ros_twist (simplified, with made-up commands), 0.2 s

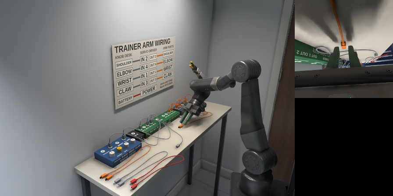R 471 -188 850, 38 60 -71, -84 54 0, 20. Base. Camera 247 1079 1463, 32 -89 -34, -94 -33 -1

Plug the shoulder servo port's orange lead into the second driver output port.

twist: {linear: {x: 0.025, y: 0.036, z: -0.042}, angular: {x: 0.00, y: 0.02, z: -0.01}}
gripper: {position: 0.020}
cmd_vel: {linear: {x: 0.000, y: 0.000}, angular: {z: 0.00}}
